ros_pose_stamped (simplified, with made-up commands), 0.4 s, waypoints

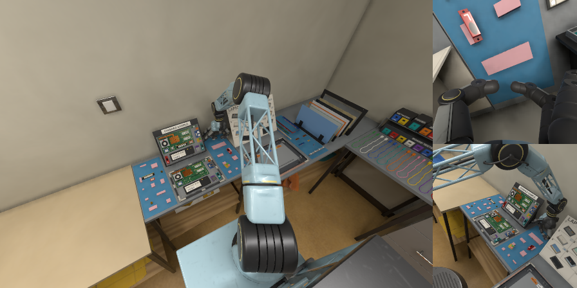R 819 -251 45, -2 0 -100, 40 92 -1, 21, tips 0 -23 158, 30 121 160, 0 21 160, -30 124 157. Base. Camera 12 167 936, 62 -30 -72, -44 -90 0
pose: {position: {x: 0.8193, y: -0.2511, z: 0.0448}, orientation: {x: -0.204, y: -0.979, z: 0.003, w: 0.011}}
gripper: {position: 0.0206}
thumb: {thumb_x: 0.0000, thumb_y: -0.0229, thumb_z: 0.1576}
index: {index_x: 0.0303, index_y: 0.1212, index_z: 0.1601}
middle: {middle_x: 0.0000, middle_y: 0.0210, middle_z: 0.1602}
ring: {ring_x: -0.0303, ring_y: 0.1243, ring_z: 0.1572}
base: {forward: 0.0000, left: 0.0000, turn_left: 0.000}

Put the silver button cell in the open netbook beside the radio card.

pose: {position: {x: 0.8465, y: -0.2651, z: 0.0651}, orientation: {x: -0.005, y: -1.000, z: 0.012, w: 0.001}}
gripper: {position: 0.0207}
thumb: {thumb_x: 0.0000, thumb_y: -0.0231, thumb_z: 0.1577}
index: {index_x: 0.0303, index_y: 0.1249, index_z: 0.1567}
middle: {middle_x: 0.0000, middle_y: 0.0207, middle_z: 0.1601}
ring: {ring_x: -0.0303, ring_y: 0.1242, ring_z: 0.1572}
